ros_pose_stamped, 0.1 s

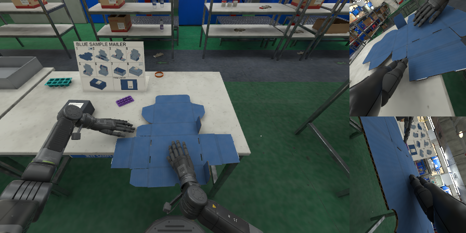R 375 -44 771, 54 -29 -79, 78 53 34, 27, tips 52 106 72, 27 143 97, 5 154 102, -18 145 97, -40 123 85. L 497 305 789, -4 -8 -100, -36 93 -6, 28, tips 55 -104 74, 27 -144 97, 5 -151 105, -18 -145 98, -40 -124 84. Base. Head 0 46. Camera 83 1 1405, 68 0 -74, 0 -100 0
right_pose: {position: {x: 0.3748, y: -0.0441, z: 0.7712}, orientation: {x: 0.485, y: 0.812, z: 0.017, w: 0.323}}
right_gripper: {position: 0.0272}
right_thumb: {thumb_x: 0.0517, thumb_y: 0.1063, thumb_z: 0.0725}
right_index: {index_x: 0.0268, index_y: 0.1432, index_z: 0.0969}
right_middle: {middle_x: 0.0047, middle_y: 0.1537, middle_z: 0.1020}
right_ring: {ring_x: -0.0176, ring_y: 0.1445, ring_z: 0.0974}
right_little: {little_x: -0.0399, little_y: 0.1229, little_z: 0.0852}
left_pose: {position: {x: 0.4970, y: 0.3048, z: 0.7892}, orientation: {x: 0.181, y: -0.982, z: 0.034, w: 0.027}}
left_gripper: {position: 0.0285}
left_thumb: {thumb_x: 0.0551, thumb_y: -0.1038, thumb_z: 0.0745}
left_index: {index_x: 0.0268, index_y: -0.1436, index_z: 0.0968}
left_middle: {middle_x: 0.0045, middle_y: -0.1509, middle_z: 0.1054}
left_ring: {ring_x: -0.0176, ring_y: -0.1445, ring_z: 0.0978}
left_little: {little_x: -0.0402, little_y: -0.1242, little_z: 0.0839}
base: {forward: 0.0000, left: 0.0000, turn_left: 0.000}
head: {pan: 0.001, tilt: 0.802}

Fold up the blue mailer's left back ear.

right_pose: {position: {x: 0.3738, y: -0.0450, z: 0.7659}, orientation: {x: 0.484, y: 0.813, z: 0.013, w: 0.324}}
right_gripper: {position: 0.0297}
right_thumb: {thumb_x: 0.0562, thumb_y: 0.1036, thumb_z: 0.0750}
right_index: {index_x: 0.0268, index_y: 0.1432, index_z: 0.0968}
right_middle: {middle_x: 0.0047, middle_y: 0.1530, middle_z: 0.1014}
right_ring: {ring_x: -0.0179, ring_y: 0.1441, ring_z: 0.0979}
left_pose: {position: {x: 0.4969, y: 0.3037, z: 0.7893}, orientation: {x: 0.181, y: -0.982, z: 0.034, w: 0.027}}
left_gripper: {position: 0.0288}
left_thumb: {thumb_x: 0.0552, thumb_y: -0.1037, thumb_z: 0.0745}
left_index: {index_x: 0.0269, index_y: -0.1433, index_z: 0.0970}
left_middle: {middle_x: 0.0045, middle_y: -0.1541, middle_z: 0.1010}
left_ring: {ring_x: -0.0175, ring_y: -0.1444, ring_z: 0.0980}
left_little: {little_x: -0.0402, little_y: -0.1244, little_z: 0.0839}
head: {pan: 0.003, tilt: 0.801}
